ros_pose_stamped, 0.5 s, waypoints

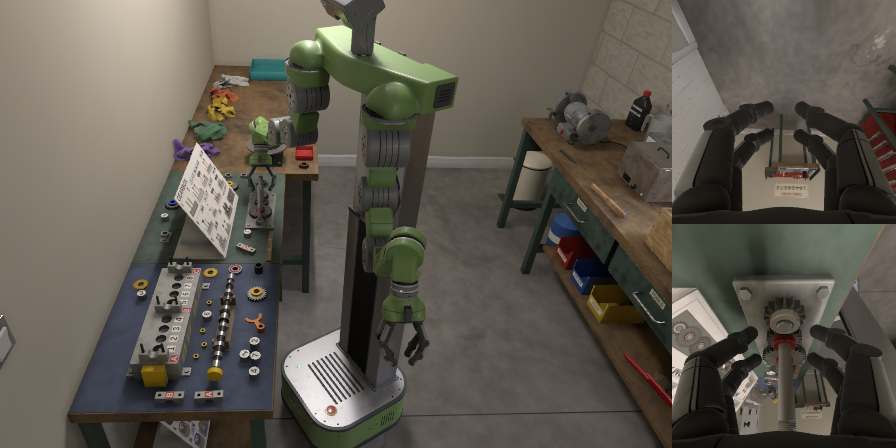R 68 -590 876, 23 44 -87, -88 48 1, 57, tips 18 -36 146, 18 37 147, -18 36 146, -18 -36 146. L 281 568 1123, 18 33 -93, -88 47 0, 23, tips 19 19 147, 18 -20 146, -18 -20 147, -18 20 147. Base. Camera 850 1095 2023, -47 -67 -58, -84 54 5
right_pose: {position: {x: 0.0677, y: -0.5900, z: 0.8755}, orientation: {x: -0.491, y: 0.833, z: 0.136, w: 0.218}}
right_gripper: {position: 0.0574}
right_thumb: {thumb_x: 0.0184, thumb_y: -0.0364, thumb_z: 0.1462}
right_index: {index_x: 0.0184, index_y: 0.0370, index_z: 0.1466}
right_middle: {middle_x: -0.0184, middle_y: 0.0360, middle_z: 0.1462}
right_ring: {ring_x: -0.0184, ring_y: -0.0361, ring_z: 0.1464}
left_pose: {position: {x: 0.2810, y: 0.5675, z: 1.1235}, orientation: {x: -0.504, y: 0.842, z: 0.097, w: 0.165}}
left_gripper: {position: 0.0229}
left_thumb: {thumb_x: 0.0189, thumb_y: 0.0192, thumb_z: 0.1467}
left_index: {index_x: 0.0184, index_y: -0.0197, index_z: 0.1464}
left_middle: {middle_x: -0.0184, middle_y: -0.0199, middle_z: 0.1468}
left_ring: {ring_x: -0.0184, ring_y: 0.0202, ring_z: 0.1467}
base: {forward: 0.0000, left: 0.0000, turn_left: 0.000}

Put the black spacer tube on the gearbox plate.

right_pose: {position: {x: 0.1291, y: -0.6490, z: 1.0523}, orientation: {x: -0.462, y: 0.887, z: 0.017, w: 0.019}}
right_gripper: {position: 0.0480}
right_thumb: {thumb_x: 0.0183, thumb_y: -0.0327, thumb_z: 0.1468}
right_index: {index_x: 0.0184, index_y: 0.0326, index_z: 0.1467}
right_middle: {middle_x: -0.0184, middle_y: 0.0326, middle_z: 0.1464}
right_ring: {ring_x: -0.0184, ring_y: -0.0326, ring_z: 0.1465}
left_pose: {position: {x: 0.2812, y: 0.5681, z: 1.1232}, orientation: {x: -0.504, y: 0.842, z: 0.097, w: 0.165}}
left_thumb: {thumb_x: 0.0189, thumb_y: 0.0190, thumb_z: 0.1463}
left_index: {index_x: 0.0184, index_y: -0.0191, index_z: 0.1464}
left_middle: {middle_x: -0.0184, middle_y: -0.0198, middle_z: 0.1469}
left_ring: {ring_x: -0.0184, ring_y: 0.0205, ring_z: 0.1467}
base: {forward: 0.0001, left: 0.0000, turn_left: 0.000}
